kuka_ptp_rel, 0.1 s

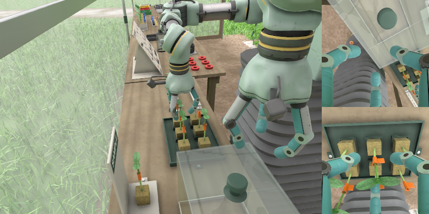R joints 90 14 -96 104 -124 104 -1, 435 -4 133, 0 -3 -100, -52 -85 3, 54, tips 0 -35 146, 30 18 147, -30 17 147. L joints 137 68 -121 128 -105 111 20, 346 335 289, 0 0 -100, 100 1 0, 54, tips 0 35 147, 30 -18 147, -31 -17 147. Torso joints 397. Base. Camera 520 596 539, -3 -84 -54, -99 8 -7

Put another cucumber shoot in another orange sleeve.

R: PTP_REL {A1 0.13, A2 -0.01, A3 -0.07, A4 0.17, A5 -0.06, A6 -0.15, A7 -0.32}
R: GRIP(45.9)
R: SET_thumb({thumb_x 0.0, thumb_y 1.9, thumb_z 0.0})
R: SET_index({index_x -1.7, index_y -1.2, index_z -0.5})
R: SET_middle({middle_x 1.7, middle_y -0.9, middle_z -0.5})
L: PTP_REL {A1 0.01, A2 0.06, A3 -0.03, A4 -0.03, A5 -0.03, A6 0.02, A7 -0.08}
L: GRIP(54.3)
